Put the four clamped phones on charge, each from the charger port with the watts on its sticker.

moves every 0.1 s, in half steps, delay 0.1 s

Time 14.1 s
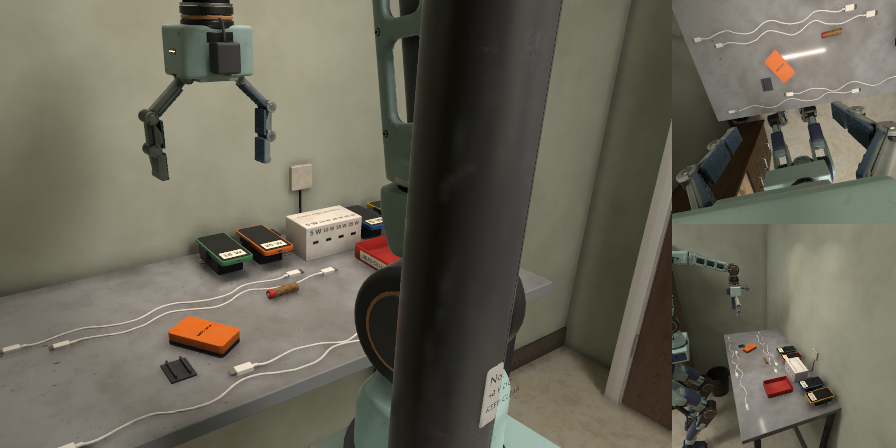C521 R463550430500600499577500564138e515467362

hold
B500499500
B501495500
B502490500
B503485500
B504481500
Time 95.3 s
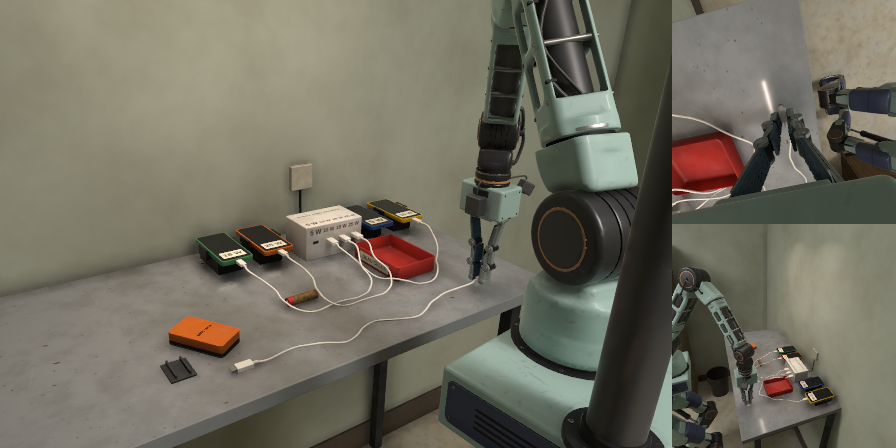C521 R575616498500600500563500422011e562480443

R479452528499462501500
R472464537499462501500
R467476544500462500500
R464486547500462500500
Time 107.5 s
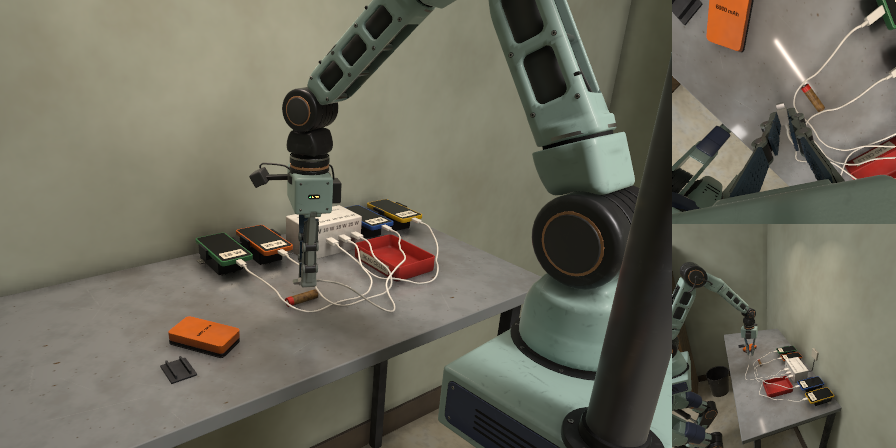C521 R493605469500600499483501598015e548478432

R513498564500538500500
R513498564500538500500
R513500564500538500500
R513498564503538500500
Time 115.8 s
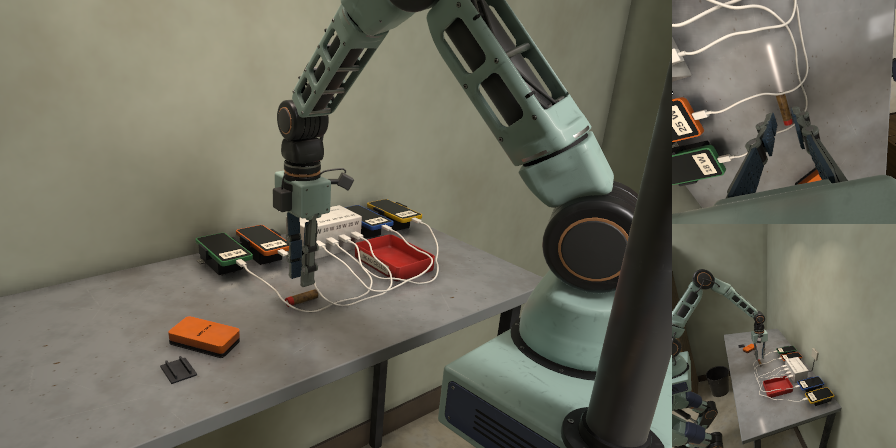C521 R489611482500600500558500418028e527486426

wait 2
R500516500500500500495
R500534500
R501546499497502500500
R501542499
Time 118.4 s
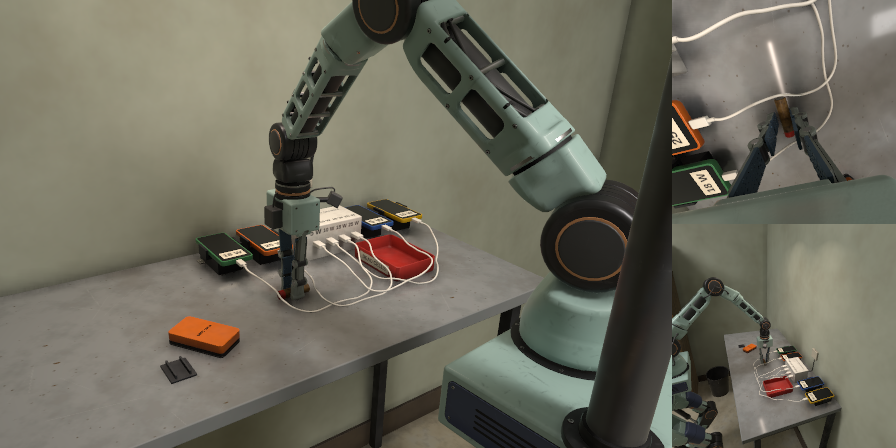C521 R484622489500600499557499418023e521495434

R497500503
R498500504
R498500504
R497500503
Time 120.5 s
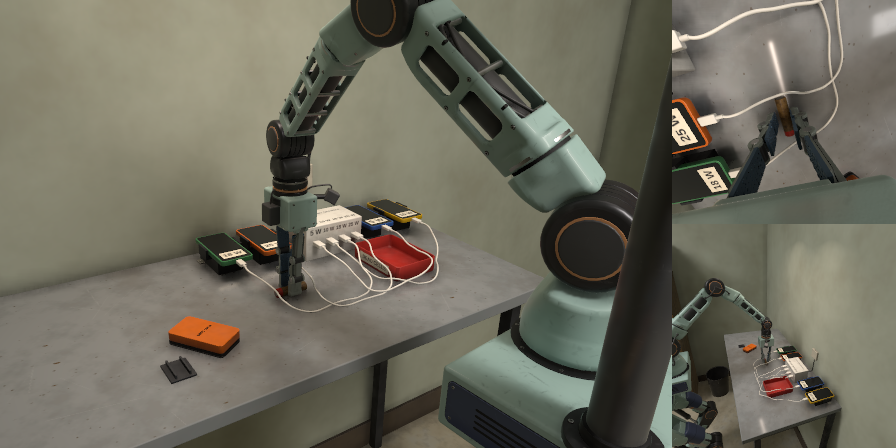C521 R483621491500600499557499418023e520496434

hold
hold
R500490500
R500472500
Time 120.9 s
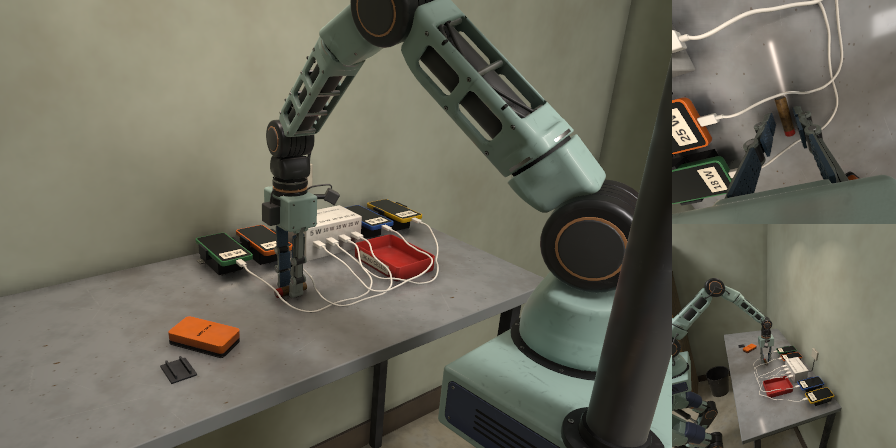C521 R483621491500600499557499418033e520496434

R500444500500500500540
R501416499500500500540
R504398493500500500540
R509394486500500500533
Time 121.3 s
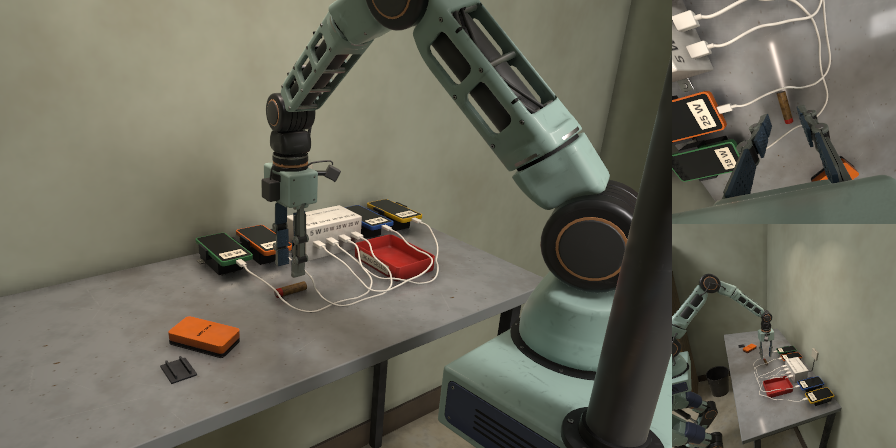C521 R483607491500600499557500418053e524491431

R513400482
R516406477
R519418474
R516434477
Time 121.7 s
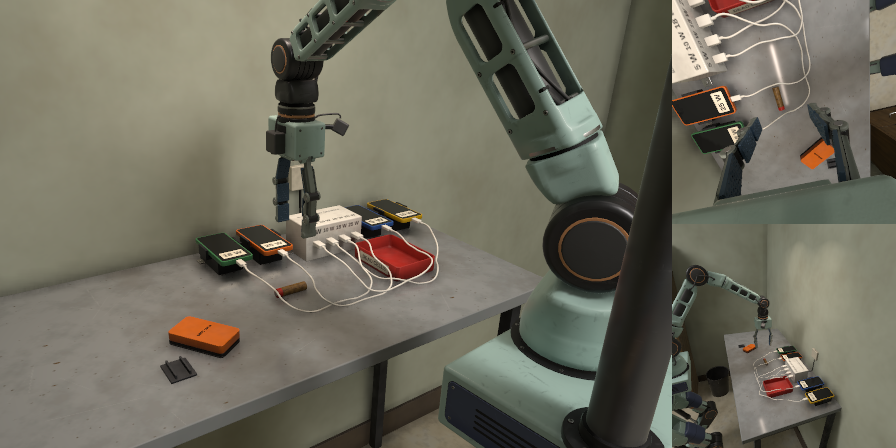C521 R486586486499600500557500418080e533481423

R512452483
R507470490
R503486494
hold
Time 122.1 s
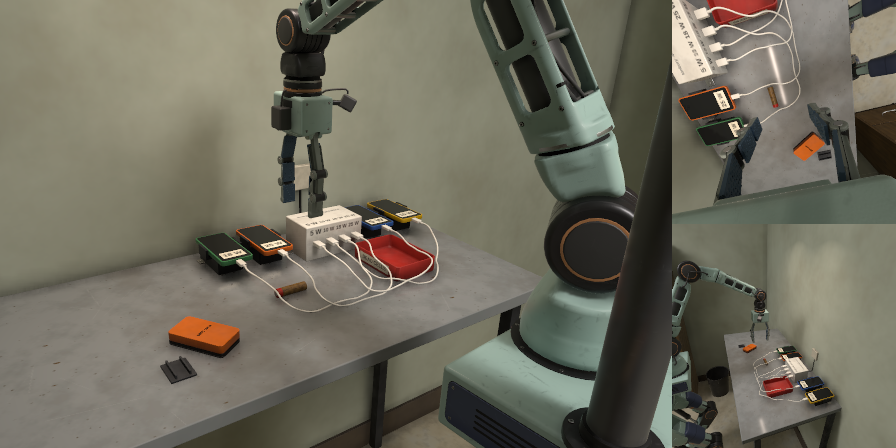C521 R489577483500600500557500418080e540477419

R500500500
hold
hold
hold
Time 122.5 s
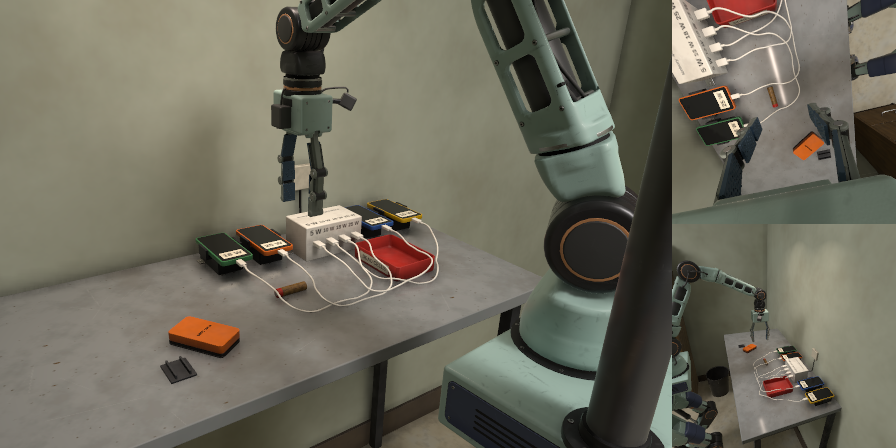C521 R489576483500600499557500418080e540477419

hold
hold
hold
hold
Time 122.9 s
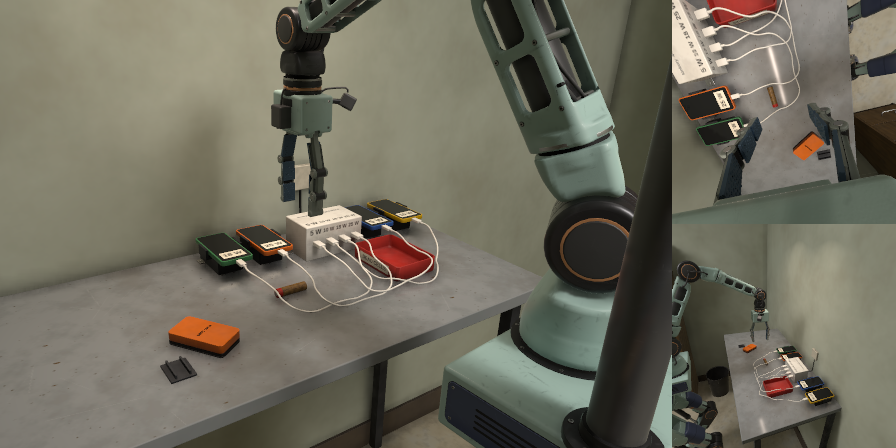C521 R489576483500600499557500418080e540477419

done
